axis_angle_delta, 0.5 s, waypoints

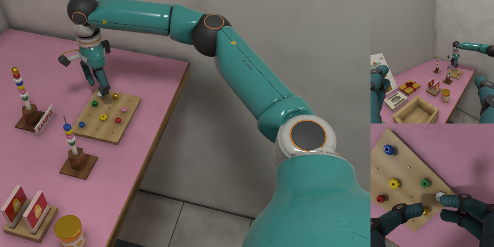R 633 -421 857, -1 1 -100, 73 -68 -2, 21, tips 0 -20 130, 12 18 130, -12 18 131. L 399 274 1151, 61 -79 -7, -80 -60 -6, 126, tips 0 75 145, 12 -74 147, -12 -74 147. Base. Camera 162 346 1654, 20 -65 -73, -96 -29 0

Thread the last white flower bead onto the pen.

right position: 0.5 -1.4 -2.0; rotation: -0.10 0.02 -0.99 0.2; thumb: 0.0 0.0 0.0; index: 0.0 0.0 0.0; middle: 0.0 0.0 0.0
left position: 0.0 0.0 0.0
base: -0.1 0.0 0.0
